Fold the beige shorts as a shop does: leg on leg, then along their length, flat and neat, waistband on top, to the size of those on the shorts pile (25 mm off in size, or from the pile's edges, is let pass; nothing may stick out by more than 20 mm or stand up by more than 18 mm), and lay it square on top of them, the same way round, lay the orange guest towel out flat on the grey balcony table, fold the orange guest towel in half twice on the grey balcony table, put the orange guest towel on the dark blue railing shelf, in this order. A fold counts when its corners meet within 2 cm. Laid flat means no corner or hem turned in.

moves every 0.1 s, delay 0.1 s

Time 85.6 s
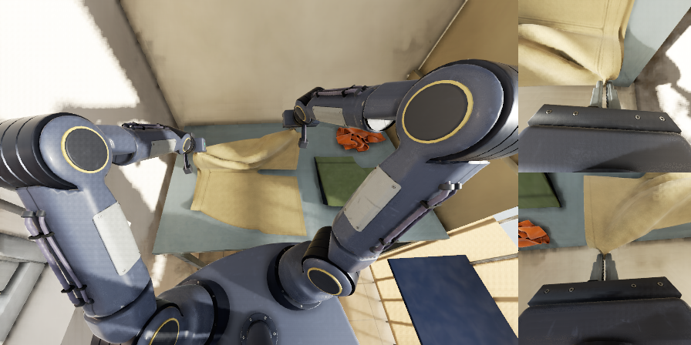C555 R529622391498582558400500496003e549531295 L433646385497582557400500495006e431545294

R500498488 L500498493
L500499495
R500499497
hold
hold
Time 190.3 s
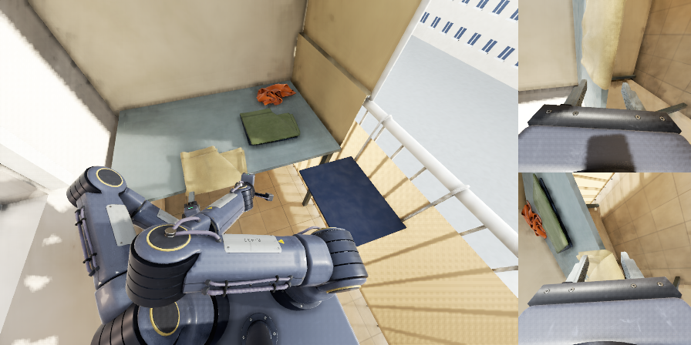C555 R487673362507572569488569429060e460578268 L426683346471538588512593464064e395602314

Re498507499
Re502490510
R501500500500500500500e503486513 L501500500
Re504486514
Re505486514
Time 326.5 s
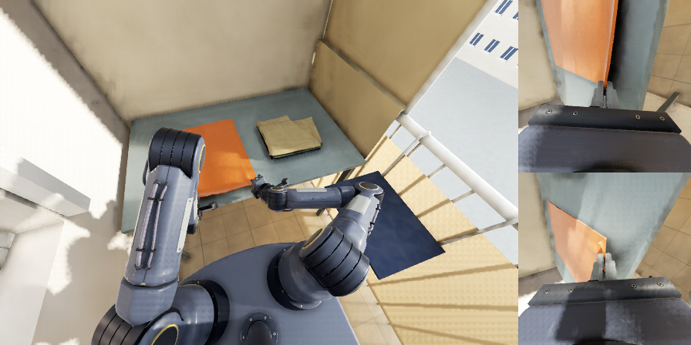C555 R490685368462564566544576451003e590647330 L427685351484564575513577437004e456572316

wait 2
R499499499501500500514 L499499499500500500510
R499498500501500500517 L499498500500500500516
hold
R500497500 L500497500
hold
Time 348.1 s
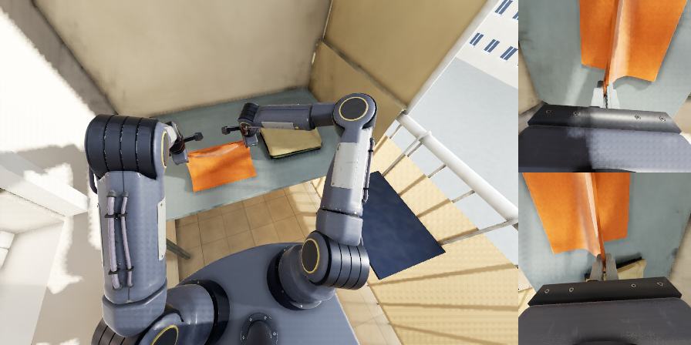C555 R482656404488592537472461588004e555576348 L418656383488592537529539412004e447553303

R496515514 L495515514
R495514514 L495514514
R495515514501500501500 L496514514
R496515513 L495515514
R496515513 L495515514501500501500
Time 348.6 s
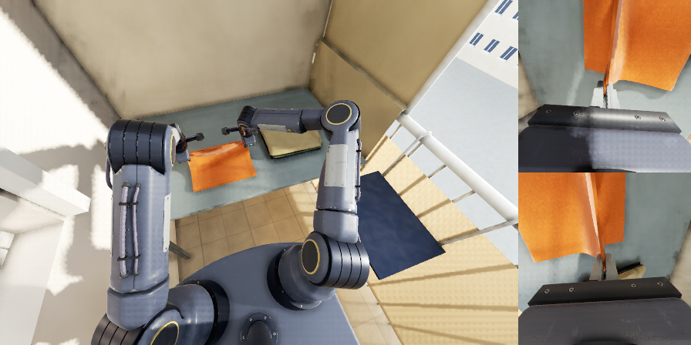C555 R480664412488592538472460587004e551584352 L415664391488592538529540413004e445562311

R495515513 L495515513
R495515513501500500500 L495515513501500500500
R496515512 L496515513
R496515512501500500500 L495516512501500500500
R496515512 L495516513
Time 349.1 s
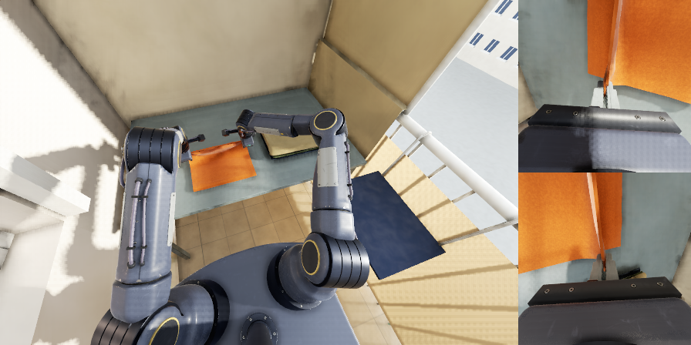C555 R477674420487591539472459587004e546592355 L413674400487591539528541413004e443572317

R496516512 L495516513
R496516511 L496515512
R496513509 L496513510
R497510507 L497510508
R498507505 L498508505
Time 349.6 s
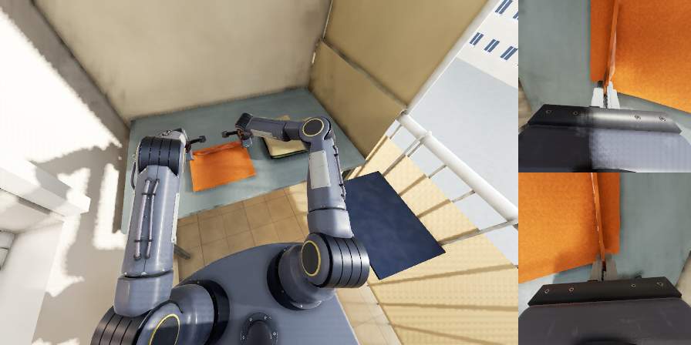C555 R475683427487591540472458587004e540601357 L410683407487591539528542414004e441583322

R499504503 L498504504
R500501501501500500500 L499502501
hold
hold
hold
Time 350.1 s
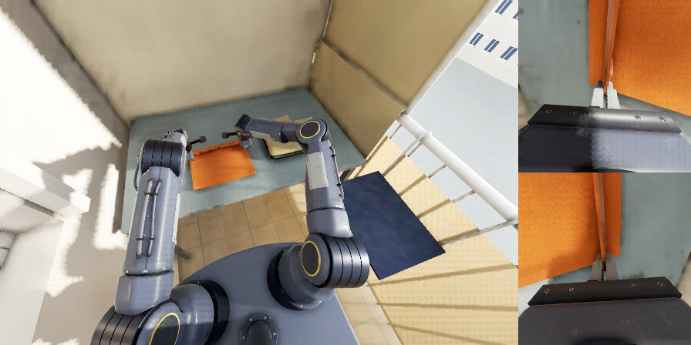C555 R475685428487591540472458586004e539603358 L410685408487591540528542414004e440587324

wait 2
R500498499500500500514 L499498500501500500515
R499497500500500500524 L499497500501500500524
R499496501 L499496500
R499495501500500500530 L499495501500500500530
R499495501 L499495502
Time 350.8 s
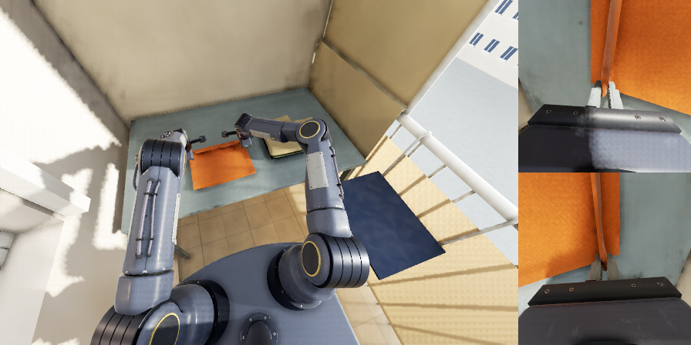C555 R474684429487591540472458586015e538603358 L409684409487591541528543414019e440587323

R499495501 L499495501
R500495500 L500495500
R500493499 L500493500
R500490499 L500490499
R499487499500500500505 L500487499500500500505
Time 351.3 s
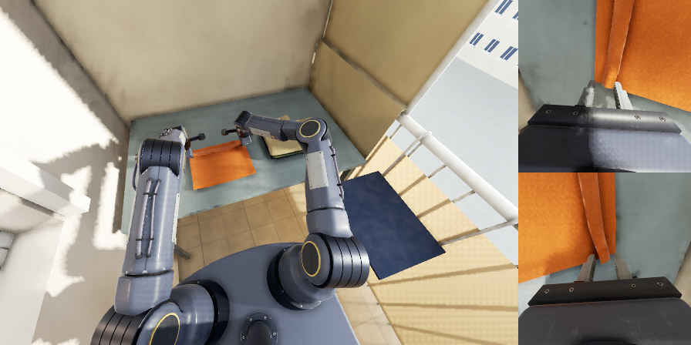C555 R474681430487591540472458586034e538602357 L409681410487590541528543414034e440586323

R499484498 L500485498
R500482498500500500507 L500482498500500500507
R501481497 L501481498
R501481496 L501482496499500500504
R501481495499500500500 L501481495
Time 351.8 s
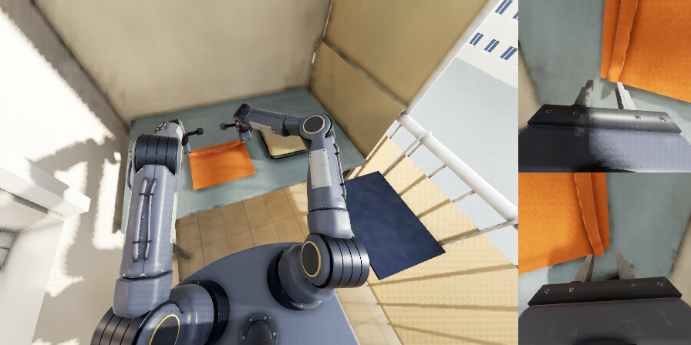C555 R474673429487591540472458586041e539597357 L409673409487591540528542414041e441581321

R502482493499500500503 L502482493499500500500
R502485493499500500500 L502485493
R502487493 L502488493
R501491494 L501491494
R501494496 L501494495
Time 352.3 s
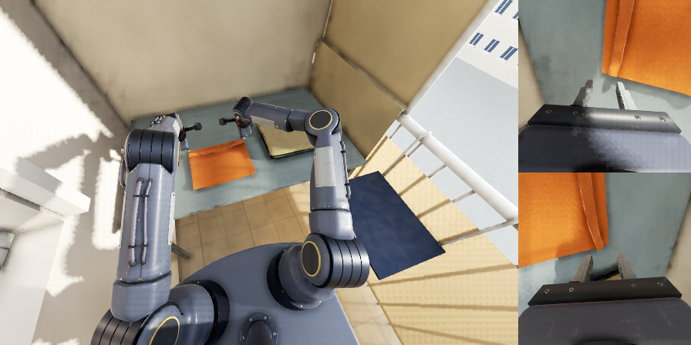C555 R475664426487591539472459587044e542592355 L410664406487591539528541413044e442574318

R501497498 L500496498
L500498499
R500499499500500499500 L500499499499500499500
hold
L500499499500500500500
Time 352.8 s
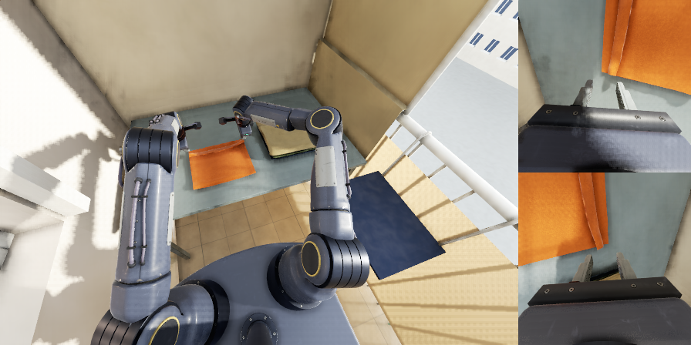C555 R475663426488591539472459587044e542590355 L410663406488592538528540413044e442573318

L500499499
R500500498
R499502498501500501500
R497504498502500501500
R497506498502500501500
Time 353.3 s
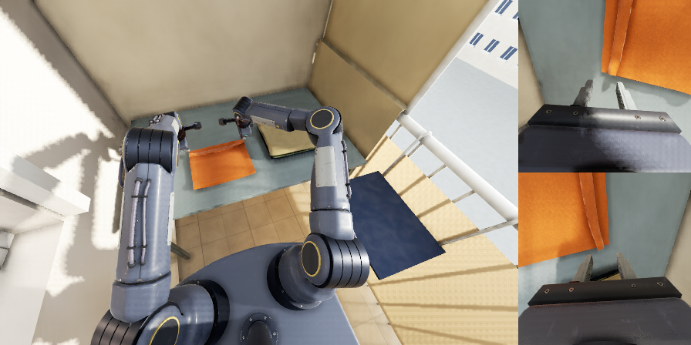C555 R475664426487591540472458587044e542590355 L410663406487591539528541413044e442573318

R496509497503500501500
R496511497504500501500
R496511498504500501500
R496511498504500501500
R495511498504500501500
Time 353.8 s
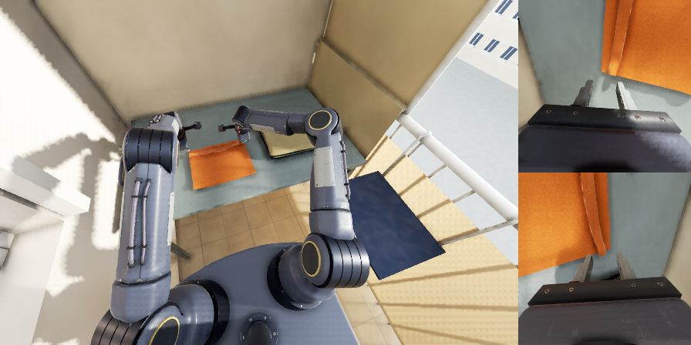C555 R473670425486588545473453584044e542592356 L410663406487591539528541413044e442573318

R496511498504500501500
R497511499504500501500e499509502
R496511499503500502500
R496514499502500501500
R497514500502500501500
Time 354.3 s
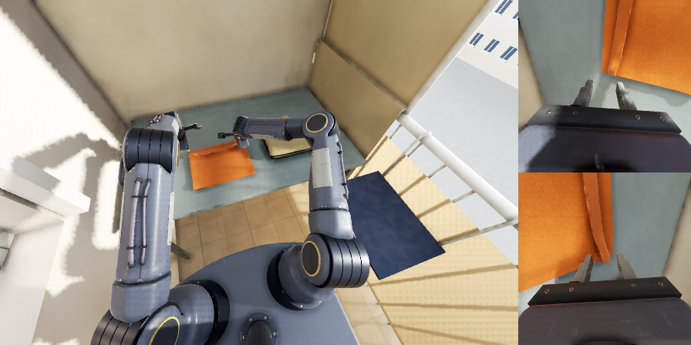C555 R471677425484585550474447581044e541595356 L410663406487591539528541413044e442573318

R497513500502500501500
R497509501502500501500
R497504504
R497501507501500500500
R497499510
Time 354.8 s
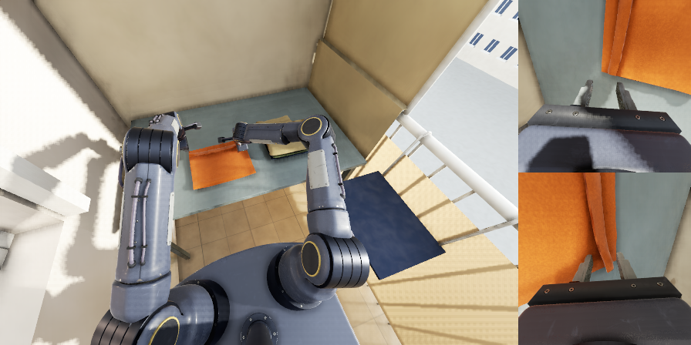C555 R469682427483583553475444579044e539599357 L410663406487591539528541413044e442573318

R496499512
R495498513501500500500
R495496512
R496495512501500500500
R496497511501500500500
